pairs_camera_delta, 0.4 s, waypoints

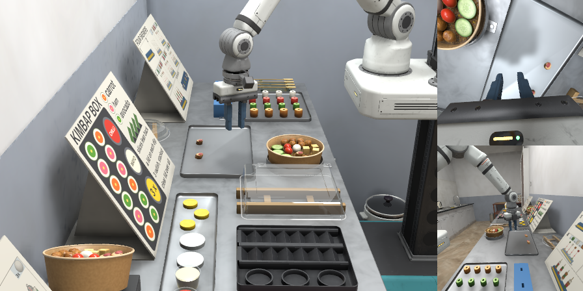R 44 -58 1569, 0 92 40, -90 17 -39, 27. Base. Camera 664, 0 -92 -40

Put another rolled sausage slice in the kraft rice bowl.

position x=-84 y=-5 z=+55 rotation rx=+0.0 ry=-2.6 rz=-0.8
